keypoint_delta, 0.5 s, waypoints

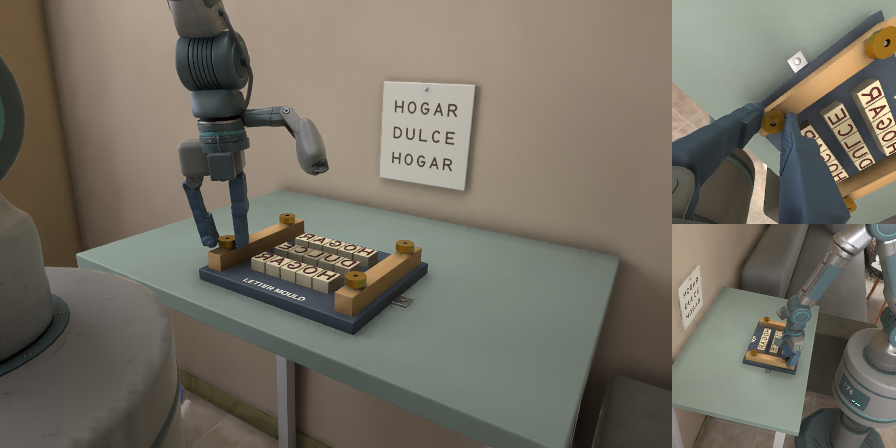R -143 254 669, 7 100 1, 100 -7 5, 26. Base. Camera 311, 1 32 95, 100 -2 0

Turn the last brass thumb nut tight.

R499500501485501501515499496 B500500500
